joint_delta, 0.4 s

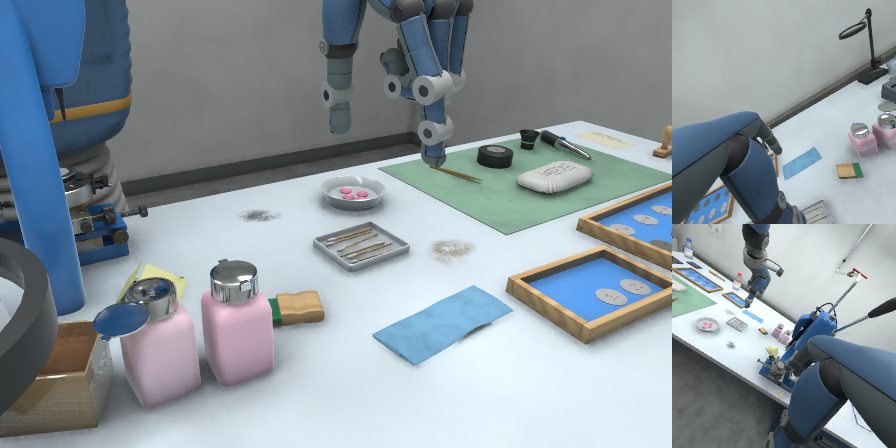R joints 152 5 55 141 81 50 -49, 416 -11 254, 0 0 -100, 100 0 0, 154, tips 26 -17 196, 37 167 199, 7 168 200, -22 168 194. L joints 129 -1 -3 85 -6 -4 11, 866 292 179, 5 1 -100, -99 -9 -5, 81, tips 27 -2 198, 27 -148 200, 10 -70 120, -18 -64 107. Torso joints 276. Camera 1313 -66 346, -74 50 -44, 55 84 3

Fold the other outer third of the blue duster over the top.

done
